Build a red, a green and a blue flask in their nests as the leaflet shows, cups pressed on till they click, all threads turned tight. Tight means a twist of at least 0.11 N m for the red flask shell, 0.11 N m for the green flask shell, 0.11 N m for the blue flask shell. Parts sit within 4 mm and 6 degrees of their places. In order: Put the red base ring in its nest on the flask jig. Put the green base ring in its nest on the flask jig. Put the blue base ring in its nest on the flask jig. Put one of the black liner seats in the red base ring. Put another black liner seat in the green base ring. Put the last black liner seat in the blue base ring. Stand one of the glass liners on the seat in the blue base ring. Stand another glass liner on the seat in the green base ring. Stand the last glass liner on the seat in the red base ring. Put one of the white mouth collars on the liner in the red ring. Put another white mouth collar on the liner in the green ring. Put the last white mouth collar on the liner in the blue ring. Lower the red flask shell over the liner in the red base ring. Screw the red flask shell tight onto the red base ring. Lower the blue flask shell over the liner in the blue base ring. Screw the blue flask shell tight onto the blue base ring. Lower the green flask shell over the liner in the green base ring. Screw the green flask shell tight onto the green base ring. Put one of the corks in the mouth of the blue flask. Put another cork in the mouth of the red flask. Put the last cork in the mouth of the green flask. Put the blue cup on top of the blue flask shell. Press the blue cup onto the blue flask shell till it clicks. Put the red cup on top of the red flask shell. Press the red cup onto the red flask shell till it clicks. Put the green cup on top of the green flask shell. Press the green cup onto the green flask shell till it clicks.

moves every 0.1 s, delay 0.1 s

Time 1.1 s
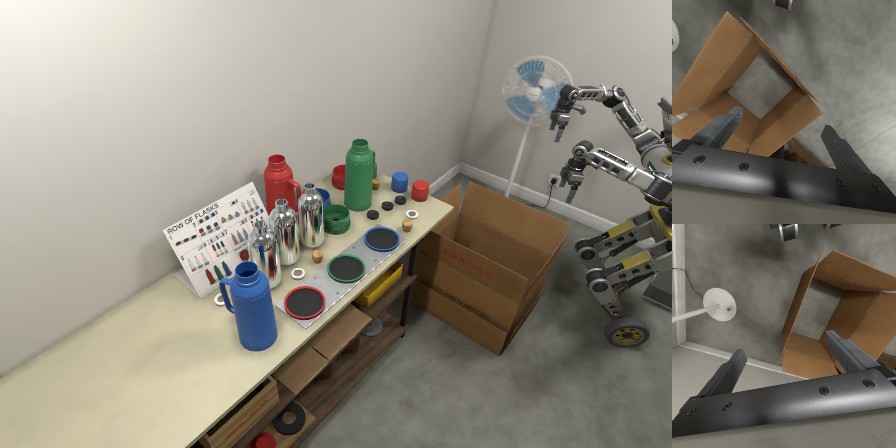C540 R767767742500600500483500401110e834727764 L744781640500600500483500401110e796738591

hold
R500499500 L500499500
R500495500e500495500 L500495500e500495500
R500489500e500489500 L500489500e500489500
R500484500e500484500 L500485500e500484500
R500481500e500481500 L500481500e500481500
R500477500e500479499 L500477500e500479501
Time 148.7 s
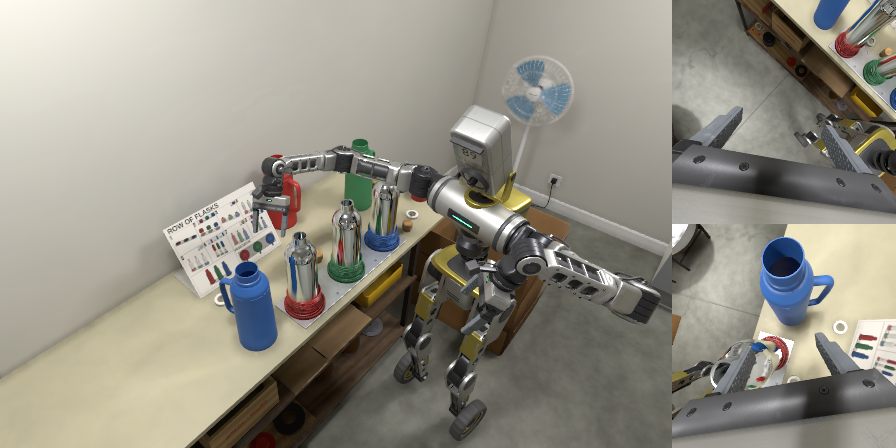C540 R443741530491589456402500521084e504711595 L574707421459591509521500598110e662689414

R498537538507488499500
R500540534506488500500
R503544530506487500500
R506546527506487500500
R509547523506487500500
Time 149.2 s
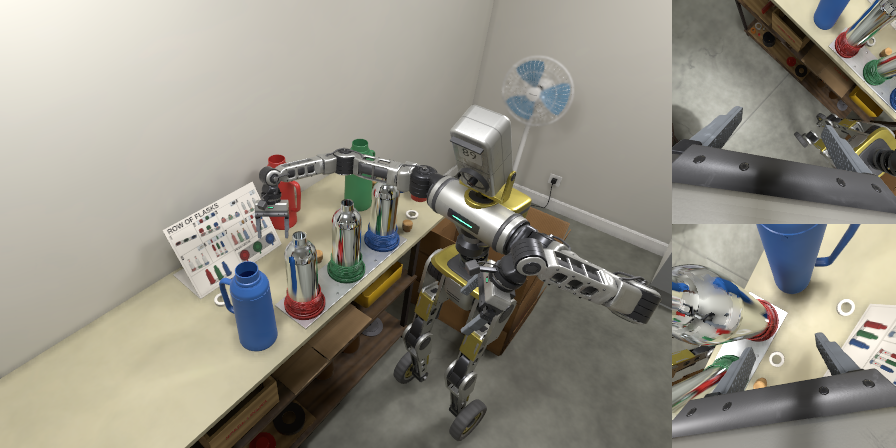C540 R444763548501594466400500497084e506716601 L574707421459591509521500598110e662689414

R511547520506487501500
R512547518506486501500
R513548516505487501500
R515548515502492501500
R516547515500496500500
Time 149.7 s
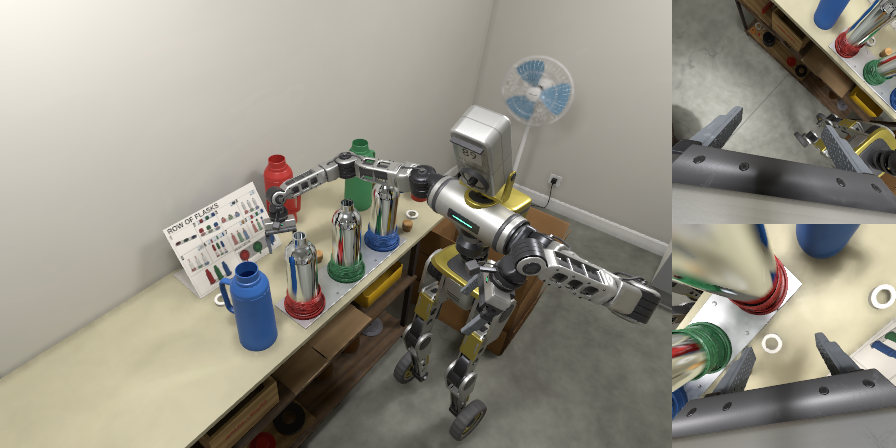C540 R450789558507597476404500473084e509722605 L574707421459591509521500598110e662689414

R517546515e507506509
R517546514499498500500e506506507
R516542512499498500500e504508504
R514538509499498500500e501509500
R508529505
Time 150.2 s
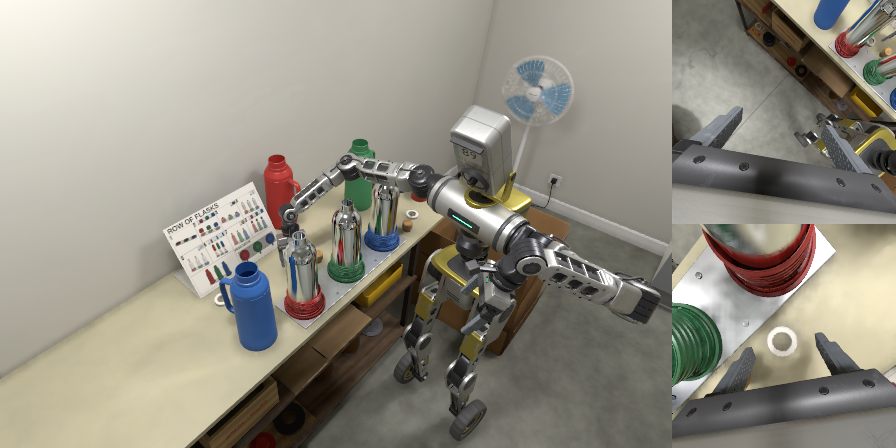C540 R459813566508597476405500469084e512726609 L574707421459591509521500598110e662689414

R502519502
R500509500
hold
R500500500
hold
R500501500
R500509501
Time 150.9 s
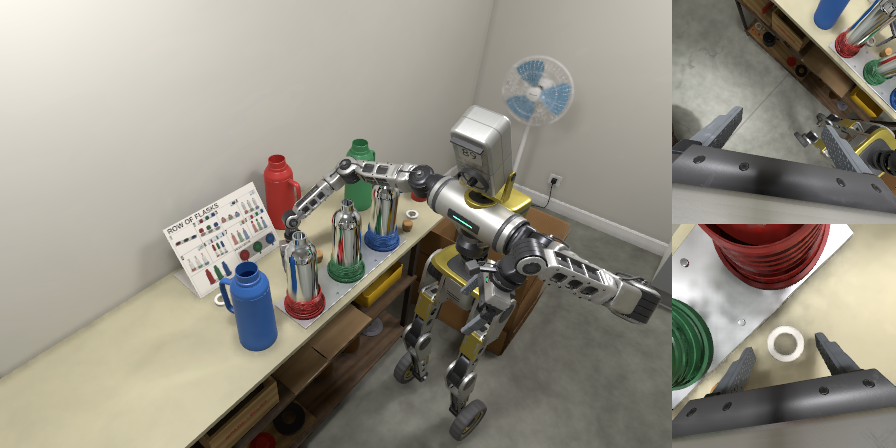C540 R460820566508597475405500469084e511729607 L574707421459591509521500598110e662689414

R500517501501500499500
R500518501
R500514500
R500508500
hold
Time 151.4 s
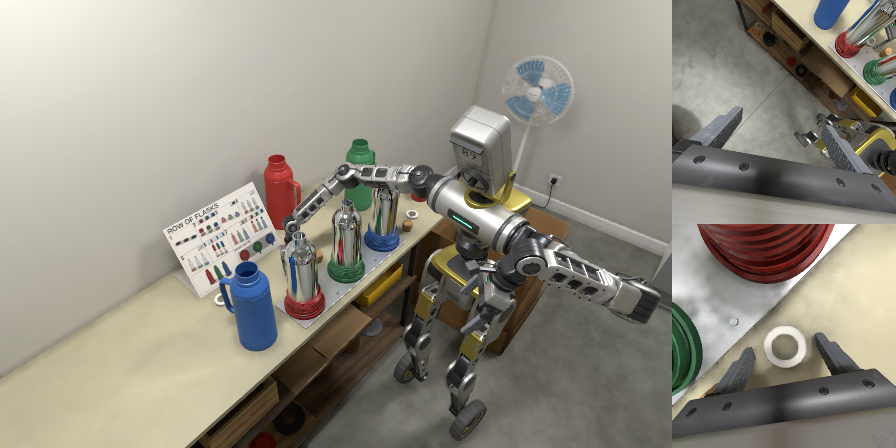C540 R460827567509597476405501469084e510733604 L574707421459591509521500598110e662689414

hold
R500500501500500500460
R499499501500500500460
R499499500500500500460
R500500499500500500490
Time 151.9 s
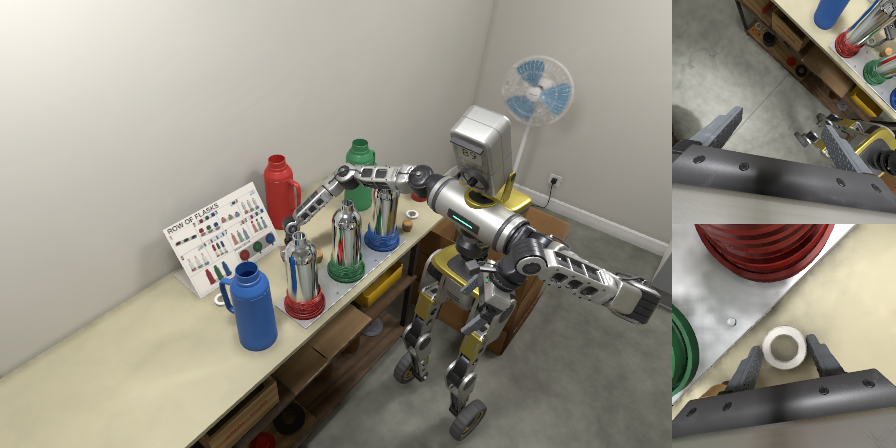C540 R460828567509597476405501469058e510734604 L574707421459591509521500598110e662689414

R500500500500500500490
R500500500500500500490
hold
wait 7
R500488500
R500475499
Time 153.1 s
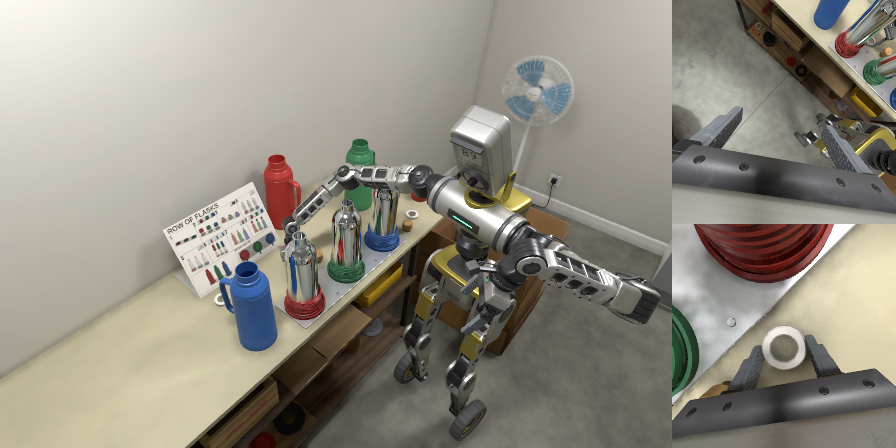C540 R460827567509597476405501469058e510734604 L574707421459591509521500598110e662689414

R495463496500501500500
R490457492500503500500
R485453489500506500500
R484452487500507500500
R484450486500507500500
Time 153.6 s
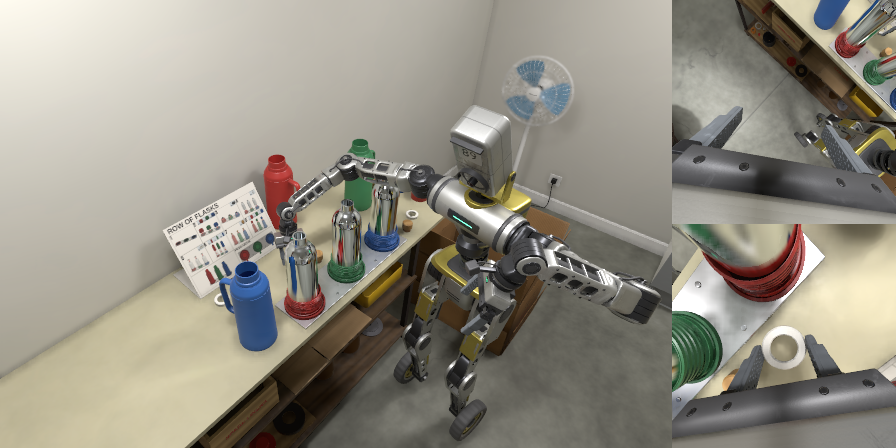C540 R455806563507597475403500475058e511726608 L574707421459591509521500598110e662689414

R485450485500508500500
R488450485500508499500
R490450485500508499500
R493449485500509500500
R497448485500510500500
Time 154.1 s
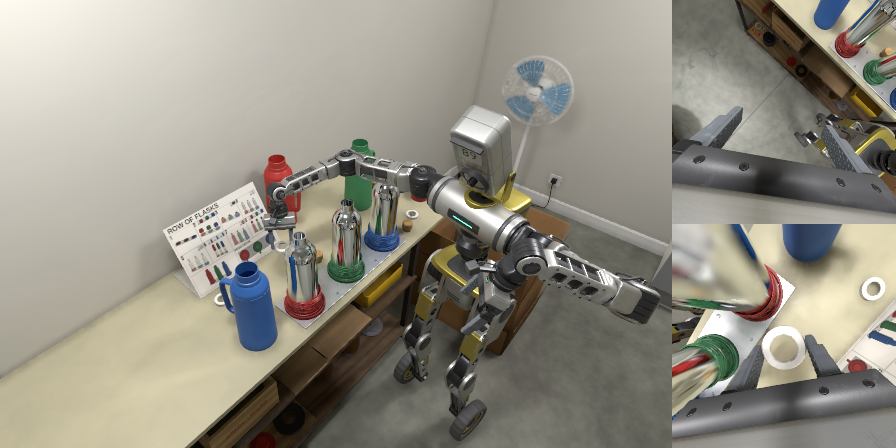C540 R449781556504597475401501488058e509720606 L574707421459591509521500598110e662689414

R502449485500511500500
R506450485500511500500e500485500 Le501500500
R512450485500512500500
R516451485500513500500
R520455484500513500500
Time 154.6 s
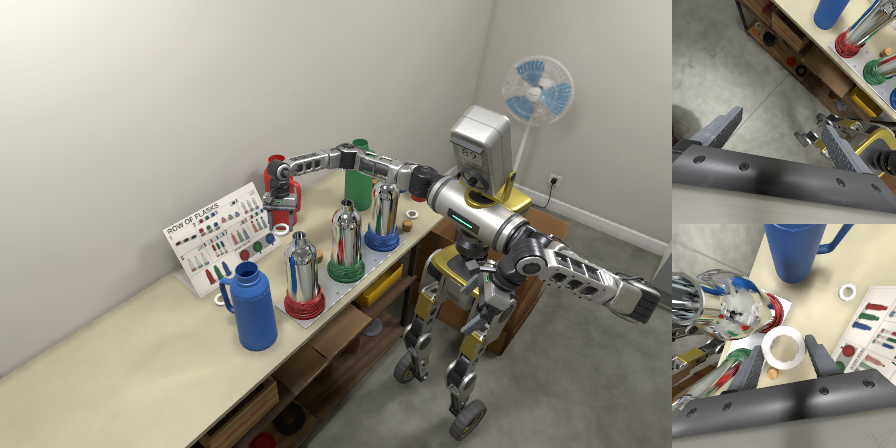C540 R452750547497597475401500511058e508713605 L574707421459591509521500598110e662689414

R524458481499513499500
R528464475500514499500
R529471470500515500500
R525488469500514500500
R520503473500512499500
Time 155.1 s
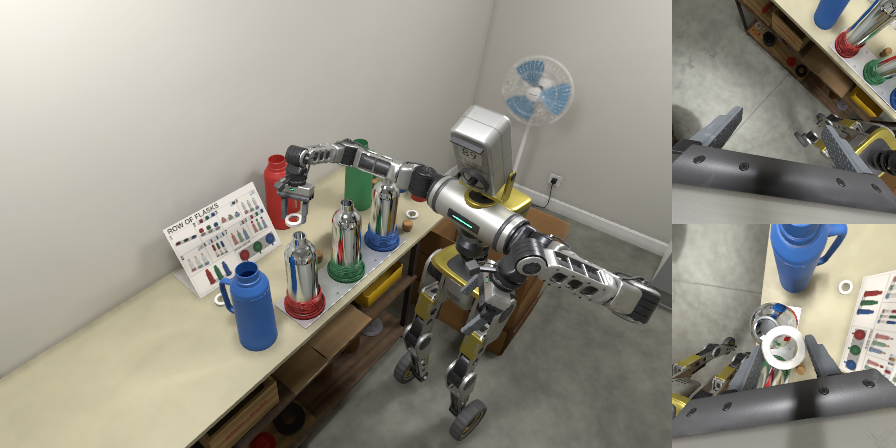C540 R465731534490597476407500537058e507708603 L574707421459591509521500598110e662689414

R511513484500507499500
R503514494
R500510500
R500505501
R500502500
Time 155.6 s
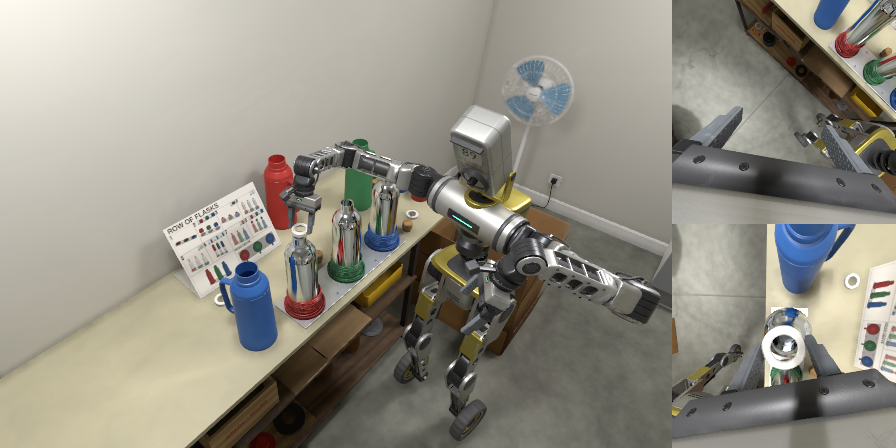C540 R469736529489597477410501545058e506709601 L574707422459591509521500598110e662689414

hold
hold
hold
R498504498
R496508496
R497511497
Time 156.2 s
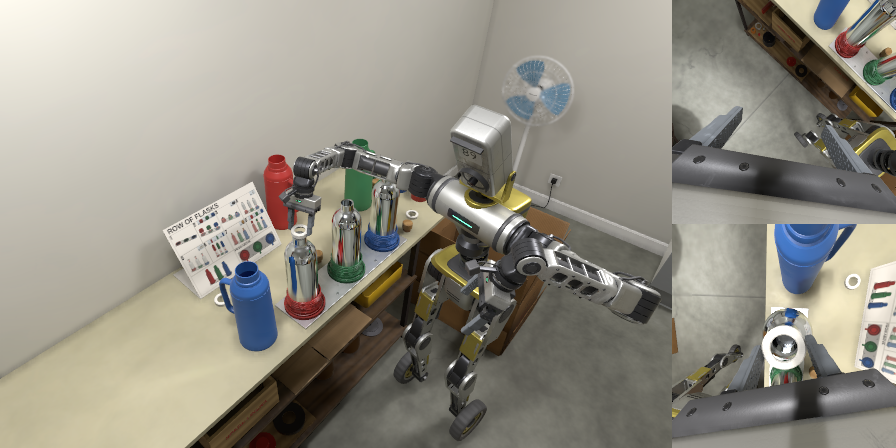C540 R469738528489597477410501544058e506709601 L574707421459591509521500598110e662689414

R499511499
R500507501499500500500
hold
hold
hold
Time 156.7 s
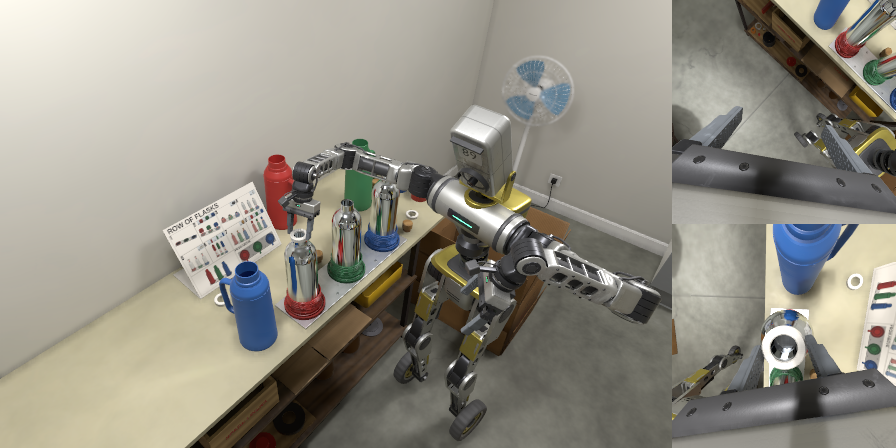C540 R468741528489597476410501544058e506711601 L574707421459591509521500598110e662689414

R500501499
R500502499
R500502500
R500501500500500500516
hold
hold
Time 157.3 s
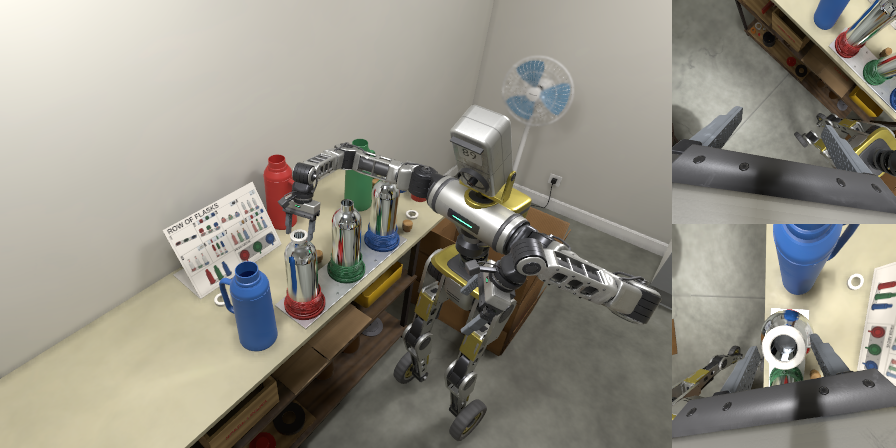C540 R468742527489597476410501544074e506711601 L574707421459591509521500598110e662689414

hold
R500498500
R500490500e500494499
R499481501e499492497
R492478506499501501500e500491498
R485481511499502501510e501493500
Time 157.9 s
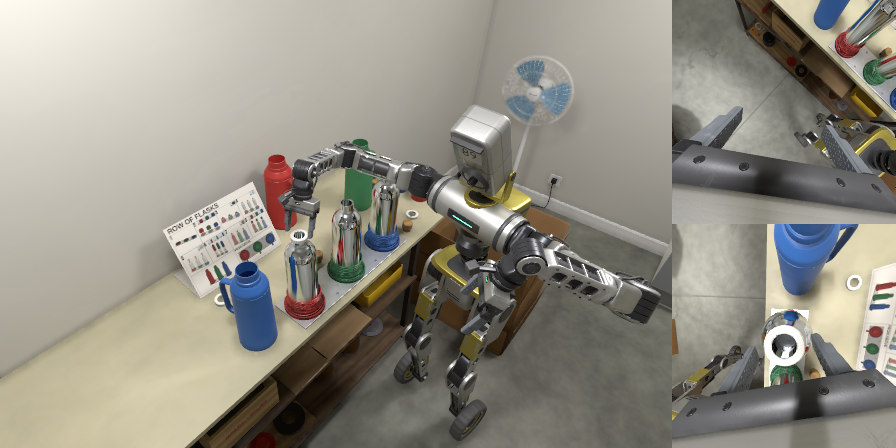C540 R468738528489597476410501544074e506709601 L574707421459591509521500598110e662688414

R484489512499502501500e500498500
R487498509499502501500
R492502505
hold
hold
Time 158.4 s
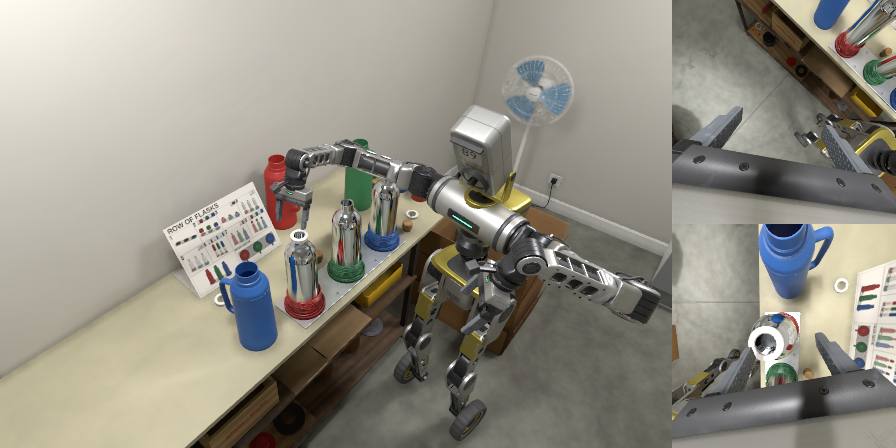C540 R461733532487596475412501547084e507708601 L574707422459591509521500598110e662688414

hold
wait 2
B500500505
B500500519
R500500499 B500500537
R501500498 L502500499 B500500549
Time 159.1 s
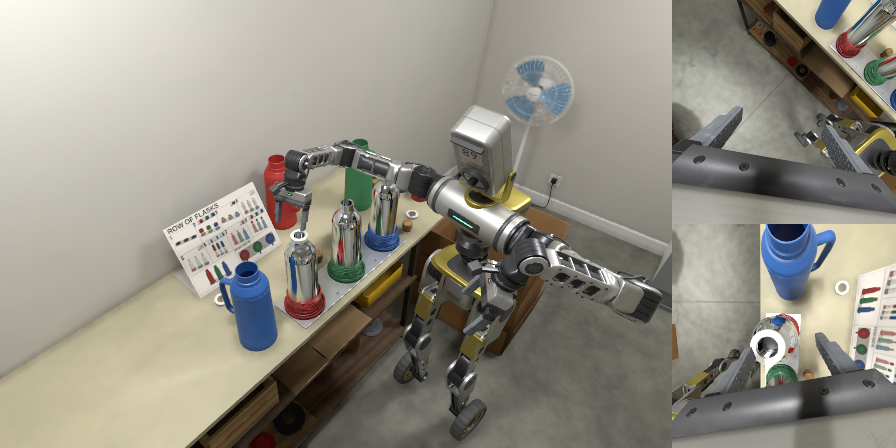C540 R461733529487596474411500545084e505708599 L576707421459591508518500598110e664688415

R501500498 B500500551
B500500542
B500500525
R499500502 B503500507
R499500502 L498500500 B512500499
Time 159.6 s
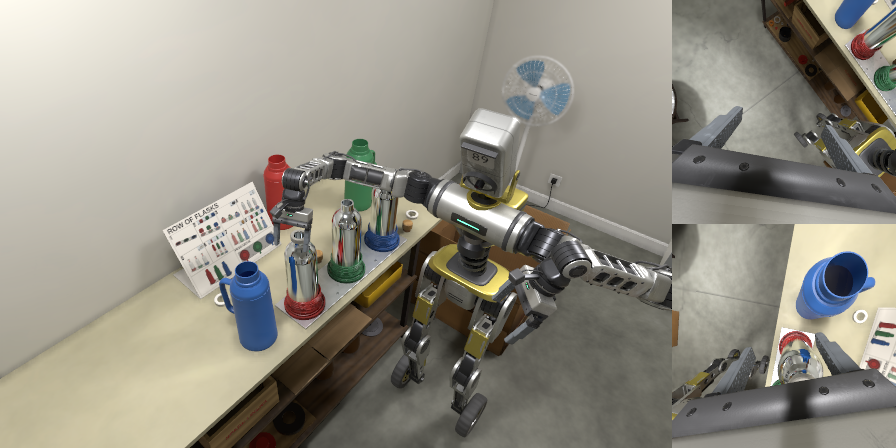C540 R464733504491596473405500531084e496708580 L595707415458591501503500600110e682689424

B525500498
B539500500
B549500500
B557500500
B561500500
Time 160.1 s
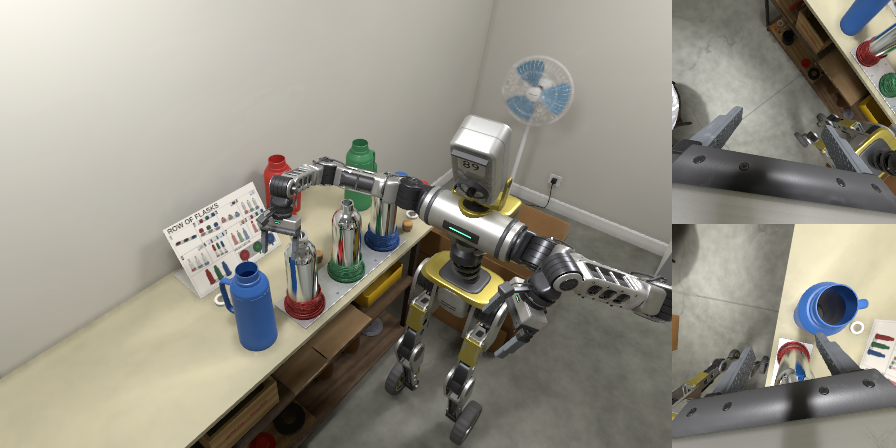C540 R454733493491596473405500531084e486708569 L584707404458591501503500600110e671689412

B563500500
B561500500
B555500500
B547500500
B538500500
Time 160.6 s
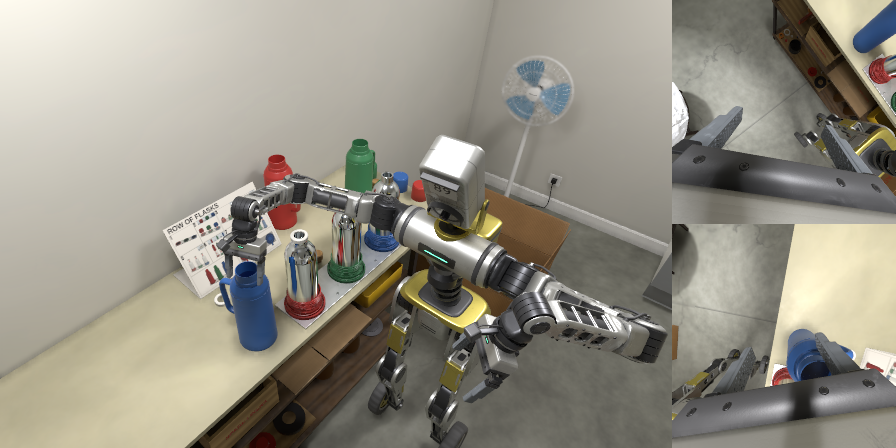C540 R432733469492596473405500531084e464708545 L562707379458591501503500600110e650689387

B526500500
B512500500
R501499502499500500500 B502500494
L502499503 B499500480
R500500502 B499500462
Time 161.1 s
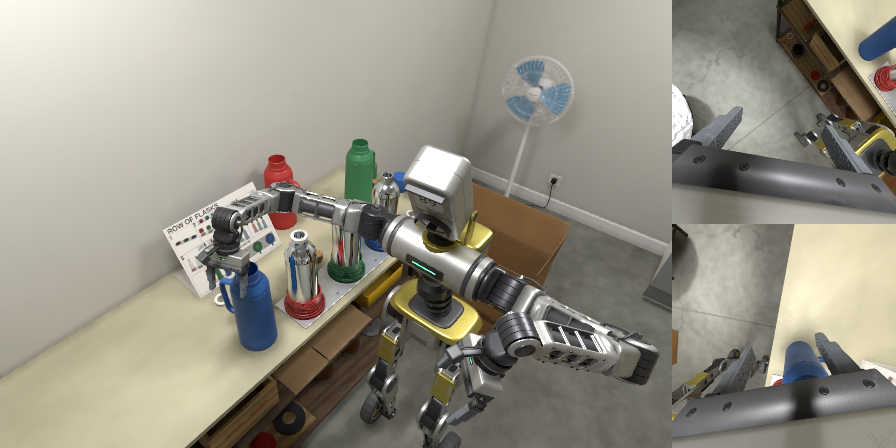C540 R424733461492596473405500531084e456708537 L553707371458591502504500600110e641689378

R499501501 L497500500 B500500447
B501500438
B501500436
R500500500 L500500500 B500500440
R500500500 B500500450
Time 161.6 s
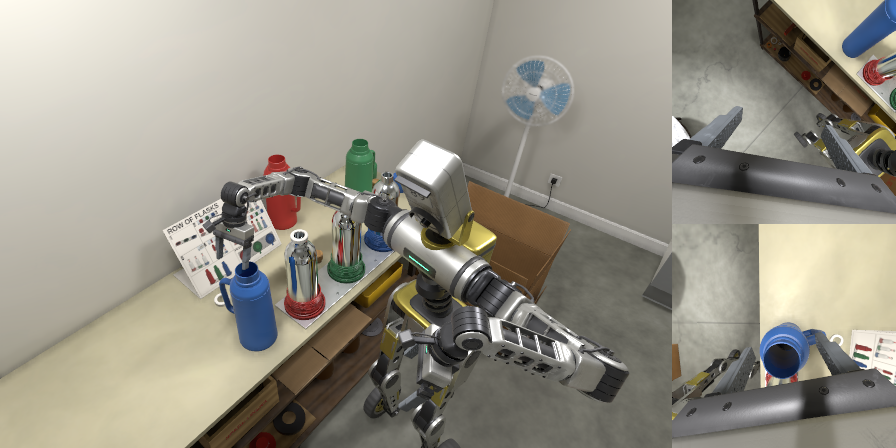C540 R422733492486596475413501549084e469708560 L531707378459591510523500597110e619688368

B500500464
R500500499 L501500499 B500500482
R500500498
R500500498
R500500499 L501500499
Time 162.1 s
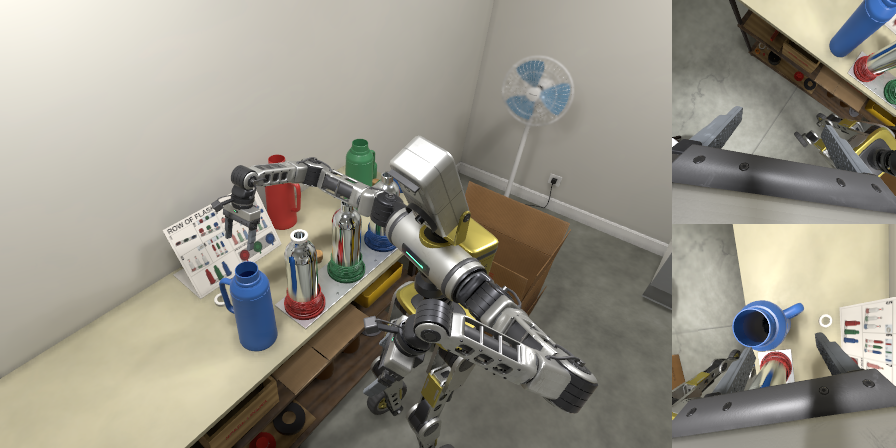C540 R423733509484596476419501559084e477708571 L519707384460591514534500594110e605688364

hold
hold
hold
R493508506500502500500
R486517514501504500500
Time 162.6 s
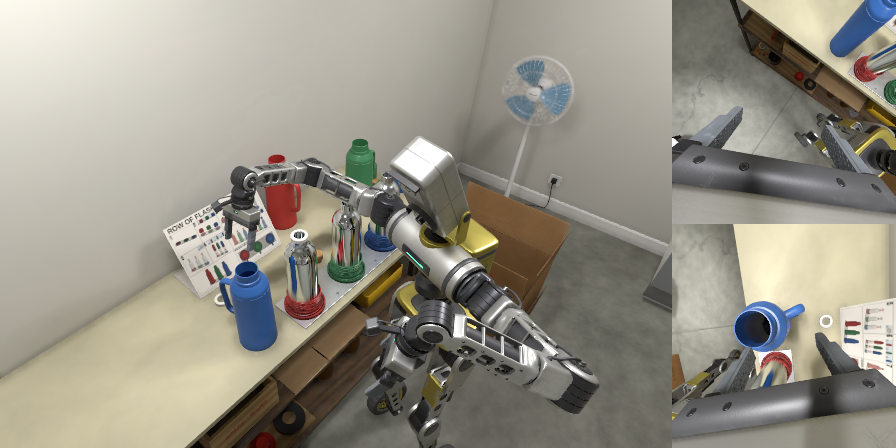C540 R423733509483596476419501559084e477708571 L520707384460591514534500594110e605689364

R479528521501507499500
R475534524500508500500
R474539525500508500500
R475541523500508501500
R477542520499509501500
